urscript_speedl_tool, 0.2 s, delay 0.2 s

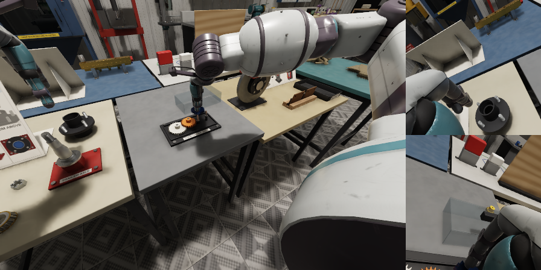R -25 332 545, -3 100 2, -10 -2 100, 13, tips 22 40 153, 30 74 155, 6 73 154. L -431 182 366, 0 100 0, 70 0 -72, 119, tips 22 14 152, 30 -130 154, 6 -130 154. Base. Camera 444, 0 68 73, 100 0 0

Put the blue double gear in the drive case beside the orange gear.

speedl(in_tool([-0.001, -0.001, 0.042, 0.00, 0.00, 0.00]), a=5) # right
rq_move(255) # right
set_thumb([0.000, 0.000, 0.000]) # right
set_index([0.000, 0.000, 0.000]) # right
set_middle([0.000, 0.000, 0.000]) # right
speedl(in_tool([0.000, 0.000, 0.000, 0.00, 0.00, 0.00]), a=5) # left
rq_move(0) # left
set_thumb([0.000, 0.000, 0.000]) # left
set_index([0.000, 0.000, 0.000]) # left
set_middle([0.000, 0.000, 0.000]) # left
set_base([0.000, 0.000, 0.00])
